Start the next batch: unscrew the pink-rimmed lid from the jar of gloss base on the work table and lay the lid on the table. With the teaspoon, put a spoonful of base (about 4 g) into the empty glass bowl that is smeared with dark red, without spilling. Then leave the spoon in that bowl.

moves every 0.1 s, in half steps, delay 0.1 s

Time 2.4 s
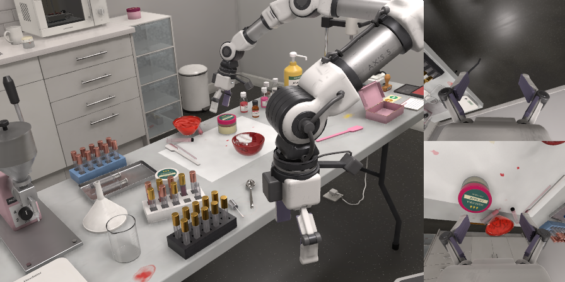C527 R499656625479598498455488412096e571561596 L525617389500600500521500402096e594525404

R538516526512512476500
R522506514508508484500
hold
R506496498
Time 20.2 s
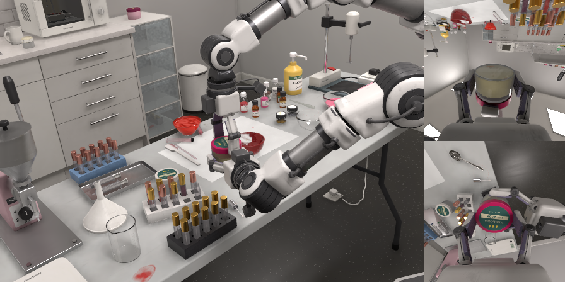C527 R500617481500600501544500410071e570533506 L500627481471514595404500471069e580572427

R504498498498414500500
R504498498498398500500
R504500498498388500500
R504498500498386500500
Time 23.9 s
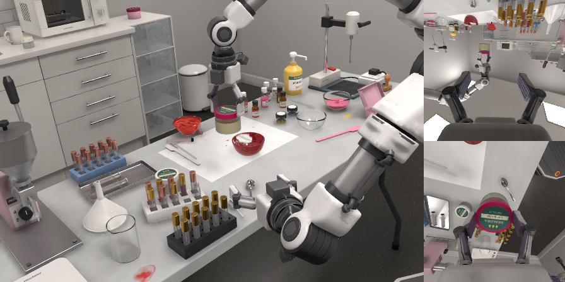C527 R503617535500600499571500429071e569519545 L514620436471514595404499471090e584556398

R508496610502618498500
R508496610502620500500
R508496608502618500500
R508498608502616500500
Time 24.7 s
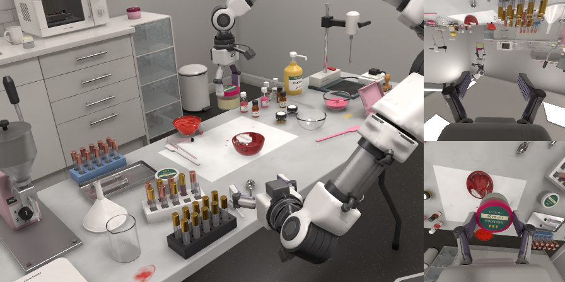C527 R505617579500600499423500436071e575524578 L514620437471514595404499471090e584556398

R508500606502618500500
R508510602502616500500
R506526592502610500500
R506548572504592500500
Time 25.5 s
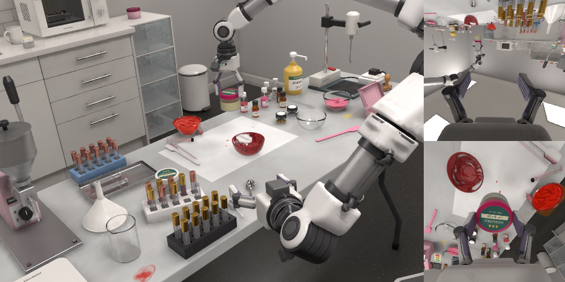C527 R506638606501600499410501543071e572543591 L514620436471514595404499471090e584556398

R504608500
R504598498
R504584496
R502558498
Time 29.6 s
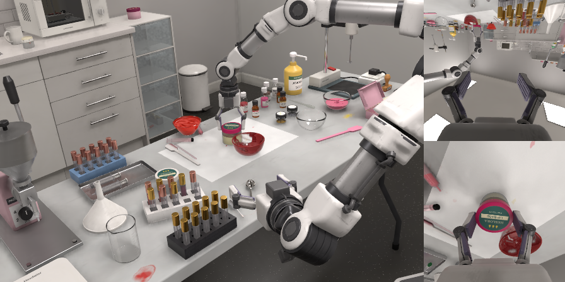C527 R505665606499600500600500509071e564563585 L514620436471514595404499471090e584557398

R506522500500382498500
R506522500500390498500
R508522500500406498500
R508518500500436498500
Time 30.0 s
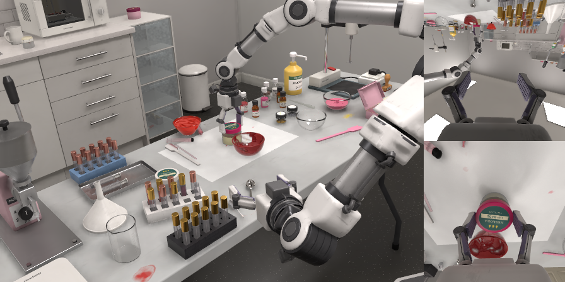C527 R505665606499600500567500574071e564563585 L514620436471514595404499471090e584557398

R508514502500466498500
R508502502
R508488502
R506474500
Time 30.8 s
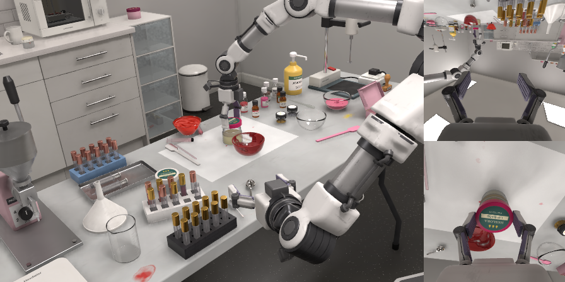C527 R506659606500600500555500583071e566557587 L513620436471514595404499471090e584557398

R502496500
hold
hold
hold
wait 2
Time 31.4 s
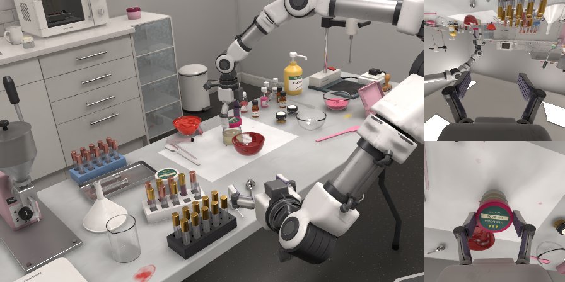C527 R506659607500600500555500583071e566557587 L513620436471514595404499471090e584557398

R502498496
hold
R504496496
hold
hold
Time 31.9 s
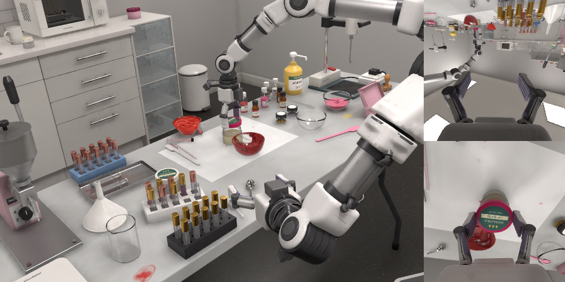C527 R506659606500600500555500583071e566557587 L513620436471514595404499471090e584557398

hold
R508498496500506500500
R516498490500516500500
R534496476500538500500
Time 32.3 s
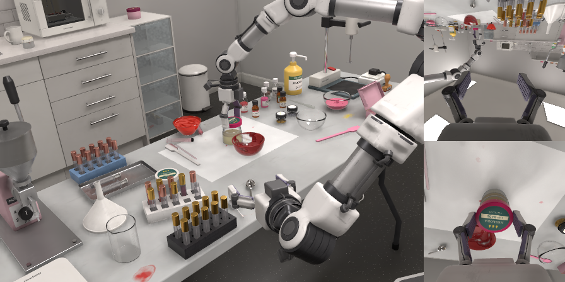C527 R507659605500600500559500581071e567556587 L513620437471514595404499471090e584557398

R552496464500558500500
R568496452500570500500
R578496444500574500500
R582496442500576498500
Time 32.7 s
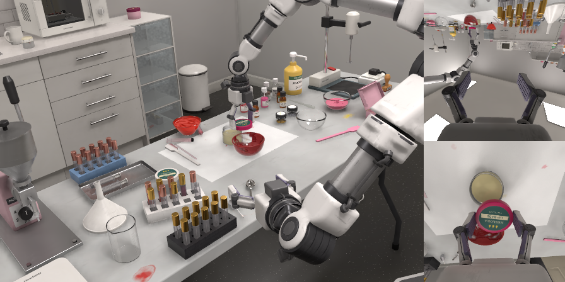C527 R519659597499600500588501547071e572546592 L513620436471514595404499471090e584557398

R584496440500578498500
R584498442500578498500
R584498442500578498500
R584498442498576498500
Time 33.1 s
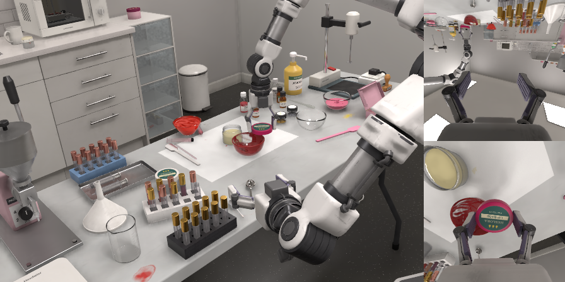C527 R535659585500600500600500495071e578539597 L513620436471514595404499471090e584557398

R584498442498576500500
R582502446500576500500
R572508452500572498500
R554518464500560498500
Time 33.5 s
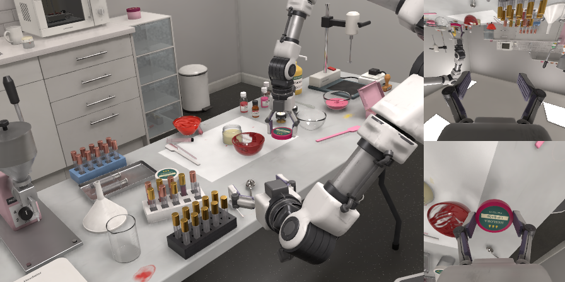C527 R550660574499600500584501446071e581537599 L513620437471514595404499471090e584557398

R536530478500540498500
R518542490500520498500
R508550496500508500500
R504550500
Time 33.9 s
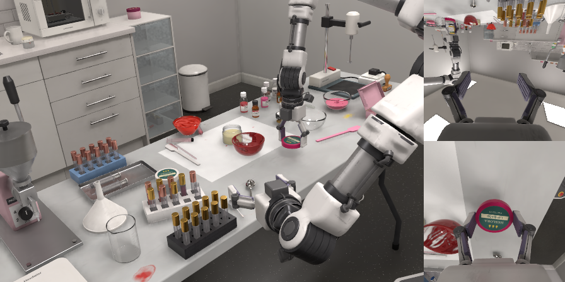C527 R554668571501600500572500431071e575541594 L513620437471514595404499471090e584557398

R504546500
R502536500
R502524498
R502512500
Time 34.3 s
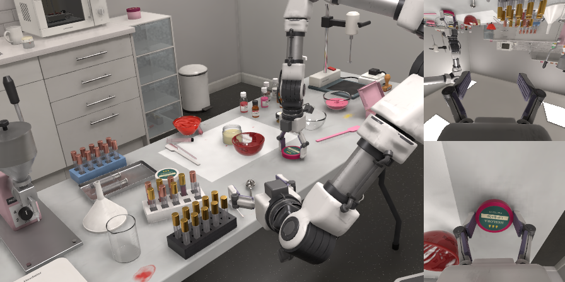C527 R554676571500600500572500431071e570547589 L513620437471514595404499471090e584557398

R504504500500500500514
hold
hold
hold
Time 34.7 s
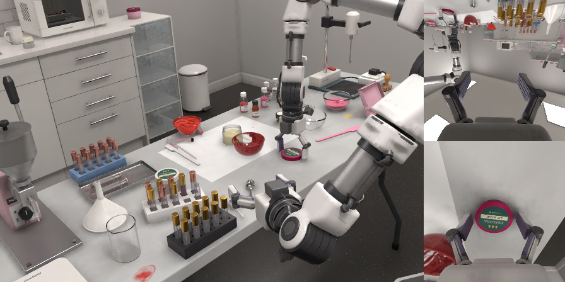C527 R554677571500600500572500431085e570547589 L513620436471514595404499471090e584557398

hold
hold
R504492498
R504484498
R504466498500504502500
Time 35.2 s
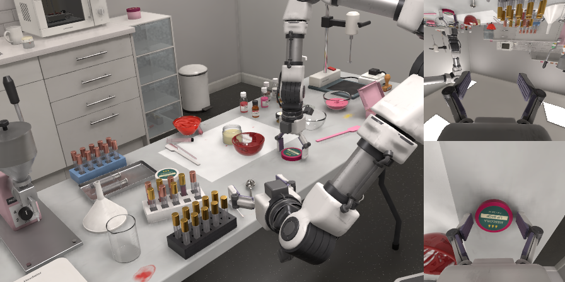C527 R554676571500600500572499431085e570546590 L513620436471514595404499471090e584557398

R502448496500510502486
R496436488498532502500
R488434476498556504463
R470442450496578506500
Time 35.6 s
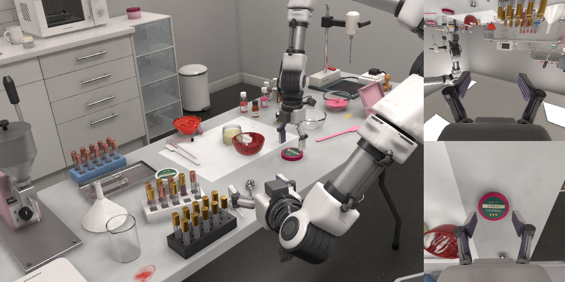C527 R553664569498600499556500417060e576538594 L513620437471514595404499471090e584557398

R452454424498592508470
R438474404498598508500
R430490392498600510500
R428498390500600510500
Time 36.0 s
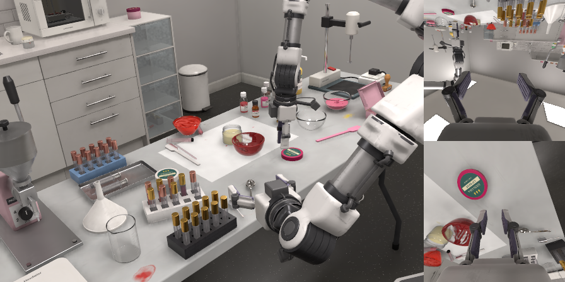C527 R541658552492600501493501400030e567530566 L513621436471514595404500471090e584557398

R426500388500602510500
R426498388502600510500
R426500390504600510500
R434502394504600508500
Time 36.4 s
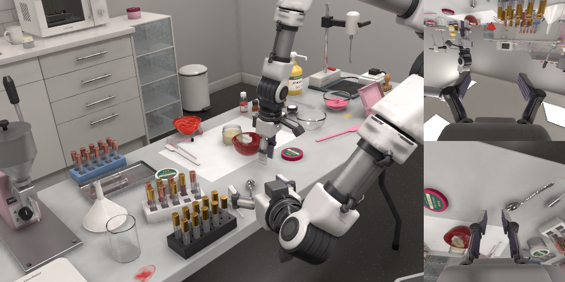C527 R525658530491599511429501430030e563532531 L513620436471514595404499471090e584557398

R440506402504600508500
R454514426506592506500
R470524454506578504500
R486536478502552502500
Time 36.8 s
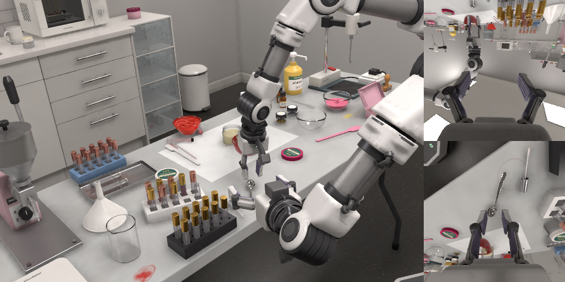C527 R515661514498598521401500487030e562544515 L513621436471514595404499471090e584557398

R498542492500528502500
R502536500
R502526502
R502514502
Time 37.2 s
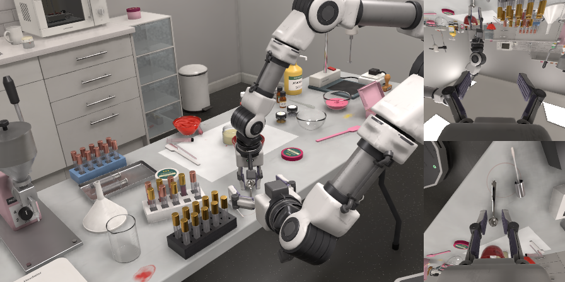C527 R515668513500598521400500499030e560551514 L513620436471514595404499471090e584556398

R502506500
hold
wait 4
R502498502
R502498504
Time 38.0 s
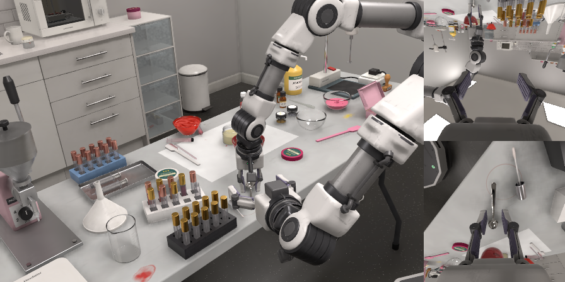C527 R515669513499598521400500499030e560552514 L513620436471514595404499471090e584557398

hold
hold
hold
R502502500500502500500
R502506498500504500497
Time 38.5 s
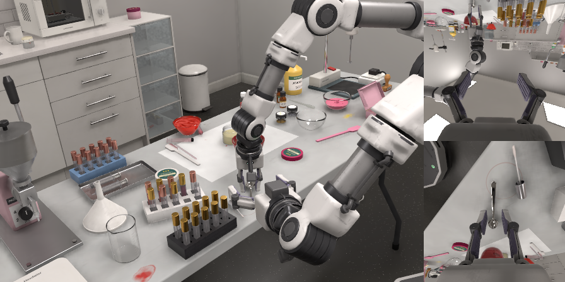C527 R515669513499598521400500499030e560552514 L513620436471514595404499471090e584557398

R502514496500506500500
R504520494500508500500
R504522496500508500500
R504522498
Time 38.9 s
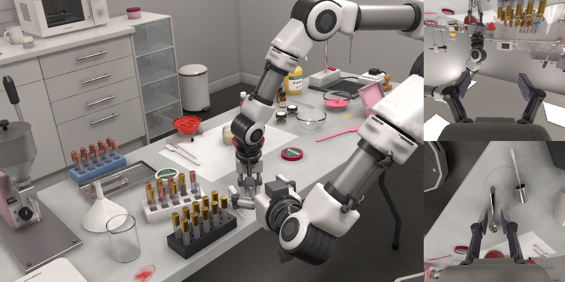C527 R515673512501598521400500504027e560556514 L513621436471514595404499471090e584557398

R502516500500502500500
R502508500
hold
R504502500500500500473
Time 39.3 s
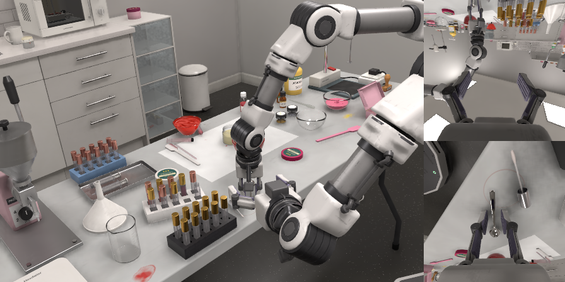C527 R515675512501598521400500505027e559558514 L513620436471514595404499471090e584557398

hold
R504502502500500500500
hold
hold
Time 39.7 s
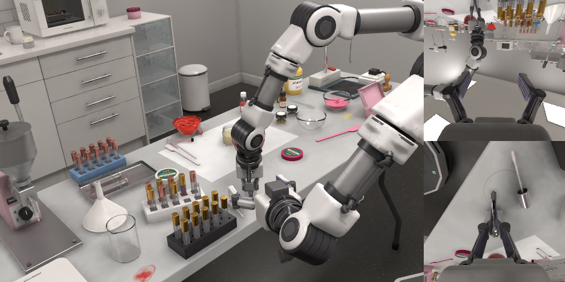C527 R515676512501598521400500505006e559558514 L513620436471514595404499471090e584557398

hold
R502496502
R502488502
R502466500
R502444500
R502428502
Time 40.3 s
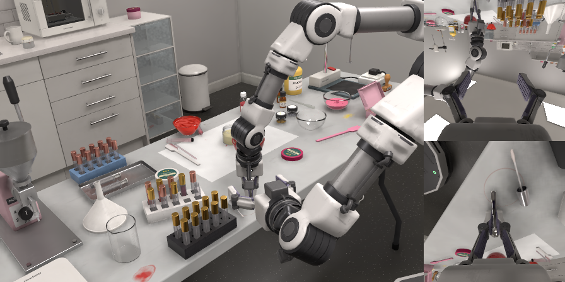C527 R515672512501598521400499505006e560553514 L513621436471514595404500471090e584557398

R502424510498502500500
R498432532490504500500
R492444560480506500500
R486460594470508502500
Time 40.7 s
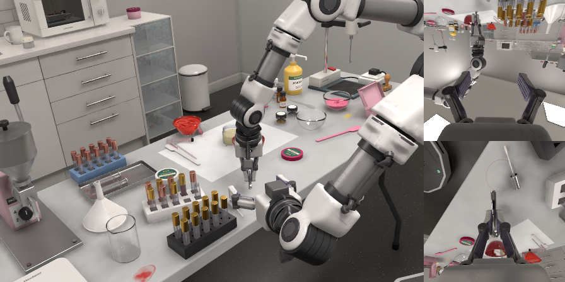C527 R514658516500599516400499507006e562540521 L513620436471514595404499471090e584557398

R482470620464510504500
R480474636460512504500
R480474642460512506500
R482476644458512506500
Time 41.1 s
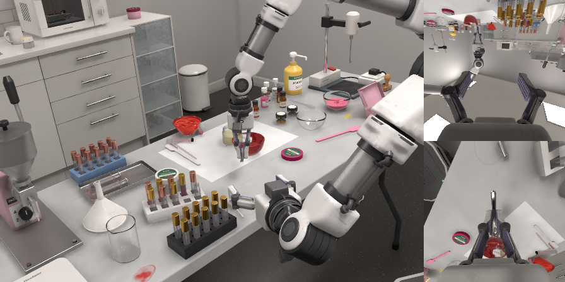C527 R510651541498599490401500514006e562536557 L513621436471514595404499471090e584557398

R482478642460512508500
R484478646460512510500
R484478648460512510500
R486480642462512510500
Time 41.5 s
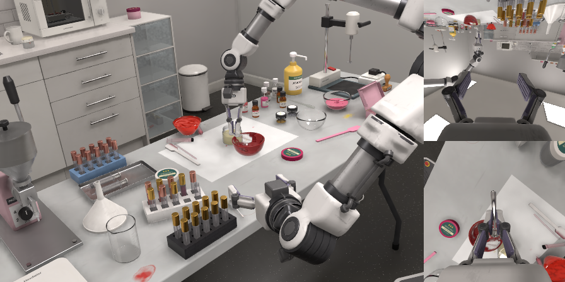C527 R506647570491592461403500523006e570545588 L513620437471514595404499471090e584557398

R486482632464512510500
R490488602472510510500
R494490570482506508500
R498494532492502504500
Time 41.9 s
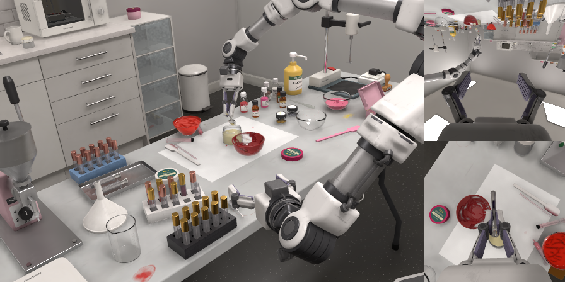C527 R503645595482579442405500530006e574559599 L513620437471514595404499471090e584557398

R502494508
R504496498
R504496498500502500500
hold
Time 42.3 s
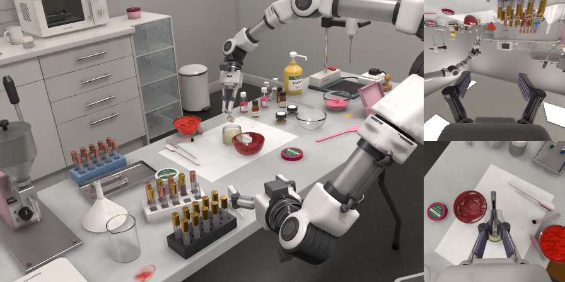C527 R503644598480578440405499530006e574560600 L513620436471514595404499471090e584557398

hold
hold
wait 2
R504496494
hold
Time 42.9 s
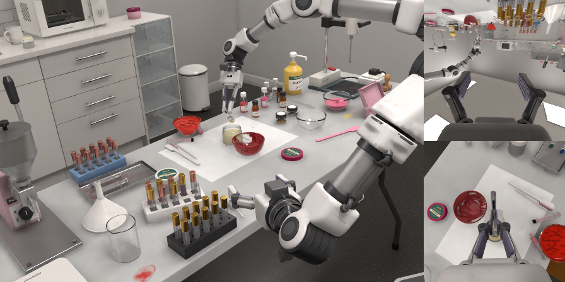C527 R503644598480578440405500531006e574560600 L513620436471514595404499471090e584557398

R504496494
hold
R504496498
hold
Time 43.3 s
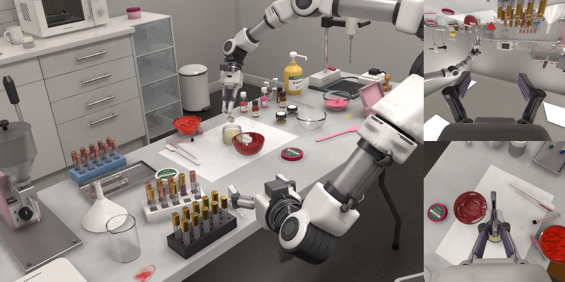C527 R503644598480578440405500531006e574560600 L513620436471514595404499471090e584557398

R504500498
R504506498
R504518500
R504536502
R506552502
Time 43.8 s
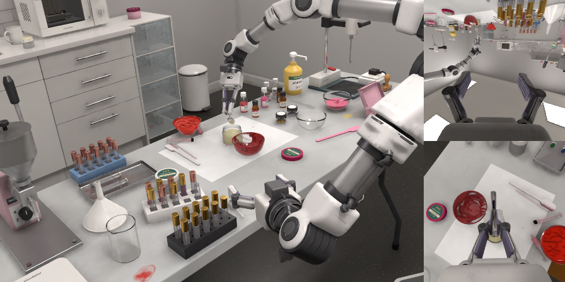C527 R503647598480578440405500531006e573563599 L513620436471514595404499471090e584557398

R504558502
R504552502
R504536502
R504518498504500498500
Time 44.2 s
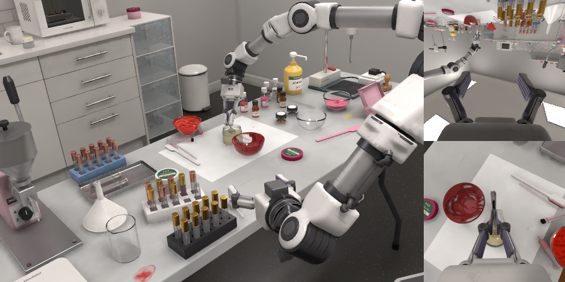C527 R503658599481578440405500531006e571574596 L513621437471514595404499471090e584557398

R502504492514500496500
R500496482534500490500
R498494472560500480500
R496492466582498472500
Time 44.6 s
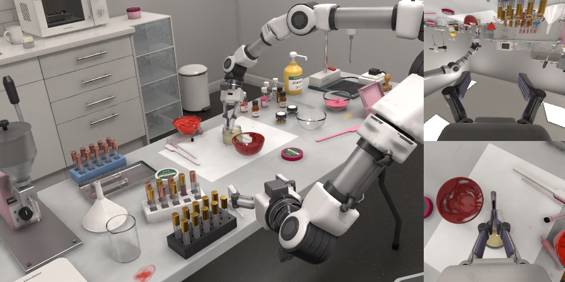C527 R503660597485587452405500531006e568564592 L513620437471514595404499471090e584557398

R492494470592498470500
R492496478586500474500
R494498488562500482500
R500498494538500490500
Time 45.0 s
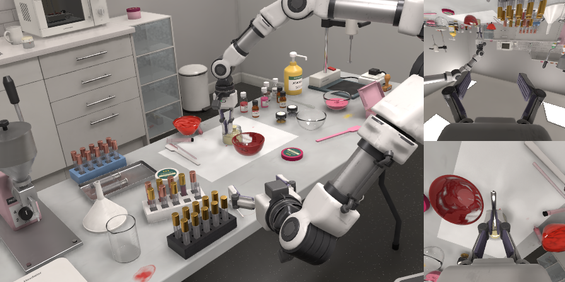C527 R501660591503600507405500531006e560557573 L513621436471514595404500471090e584557398

R502498500
hold
hold
hold
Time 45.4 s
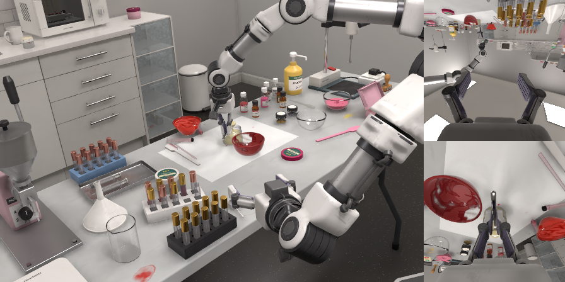C527 R501660591505598518405500531006e559557571 L513620437471514595404499471090e584557398

hold
hold
R506494496
R510490488
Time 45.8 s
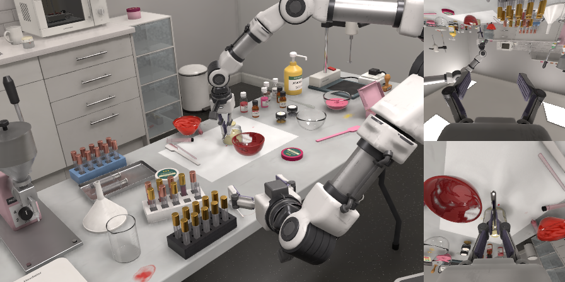C527 R501660591506598518405500531006e559557570 L513621436471514595404499471090e584557398

R520486466
R530484442
R540486418
R546490406
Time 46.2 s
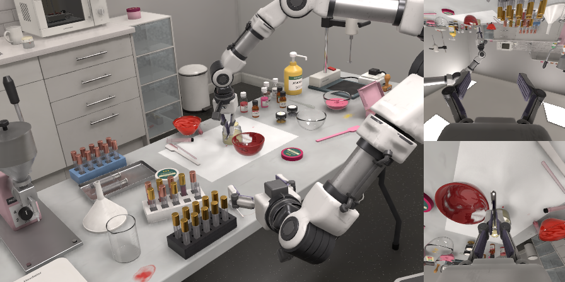C527 R505659583505598518405499530006e560549567 L513620437471514595404499471090e584557398

R546492412494500500500
R540490426486500502500
R528480456464500510500
R518472484444500516500
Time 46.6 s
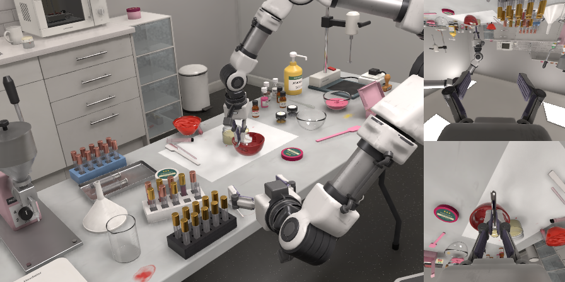C527 R513657566504599512405500530006e562540565 L513621436471514595404499471090e584557398

R514468512426502522500
R512472524418502526500
R510480532414502528500
R510486534414500528500
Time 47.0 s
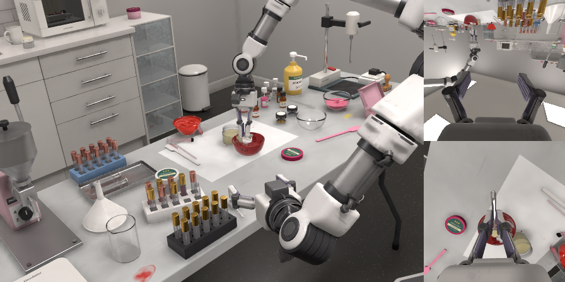C527 R516652568489592463405501531006e574542593 L513620437471514595404499471090e584557398

R510490538416500528500
R512494540420502528500
R508496536436502524500
R506498528456502518500
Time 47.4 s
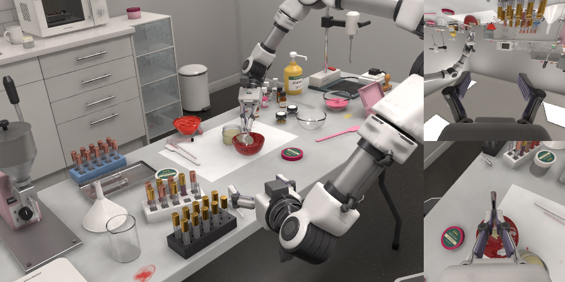C527 R518651576476555420405502530006e578561604 L513620436471514595404499471090e584557398

R506498516476502512500
R504500506
hold
R502502498
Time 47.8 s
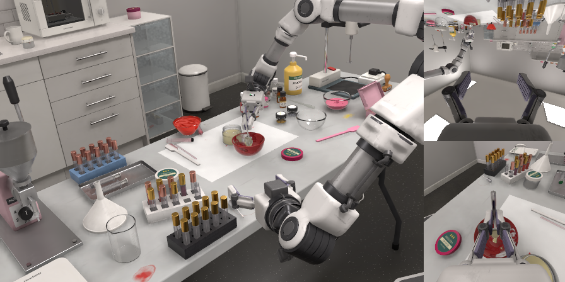C527 R518651579472541413405500531006e577566604 L513620437471514595404499471090e584557398

R502502500
R504502500
R504500500
R504502498
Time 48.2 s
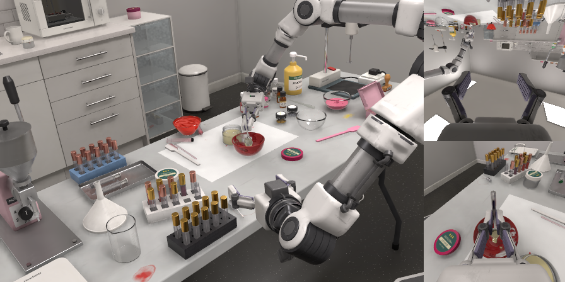C527 R518652579472541413405500531006e577567604 L513620436471514595404499471090e584557398

R502502498
R502502498
hold
R502500498
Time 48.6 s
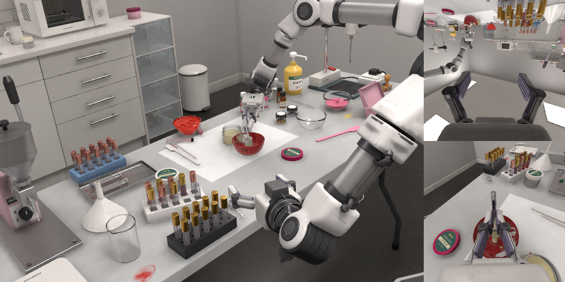C527 R518653579472541413405500531006e576568603 L513620436471514595404499471090e584557398

R502502498
hold
R502502498
hold
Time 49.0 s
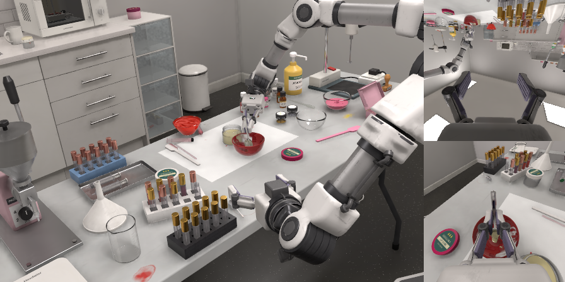C527 R518654579472541413405500531006e576569603 L513620436471514595404499471090e584557398

R504500498
R504500498502500500500
R502500496510500498500
R500502492518500494500
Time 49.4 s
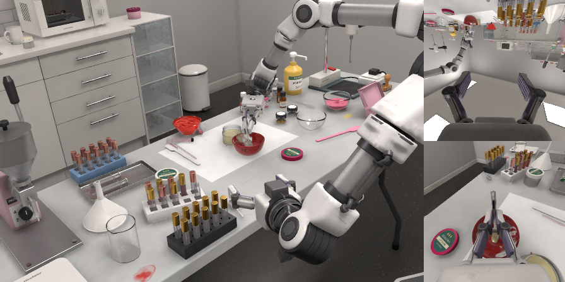C527 R518655579472542414405500531006e576568603 L513620437471514595404499471090e584557398

R498506484530500490500
R498512480542500486500
R496516478550498484500
R496520478554498482500
